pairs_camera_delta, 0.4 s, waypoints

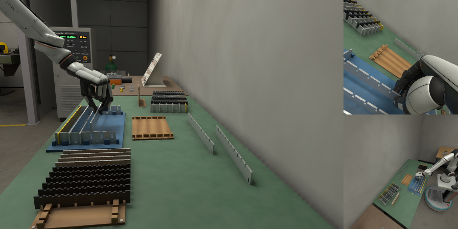R -291 -22 1015, 4 96 29, 99 -8 13, 0, tips 21 56 176, 33 76 178, 9 76 177, -14 61 79, -31 59 72. Base. Camera 344, 2 -96 -26

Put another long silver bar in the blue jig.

position x=-7 y=+2 z=-1 rotation rx=-0.2 ry=+0.1 rz=-0.4 thumb thumb_x=+0 thumb_y=+15 thumb_z=-5 index index_x=-1 index_y=-7 index_z=-3 middle middle_x=-1 middle_y=-8 middle_z=-4 ring ring_x=-1 ring_y=+0 ring_z=+0 little little_x=+1 little_y=-1 little_z=+0 | base forward=+0 left=+0 turn_left=+0.0
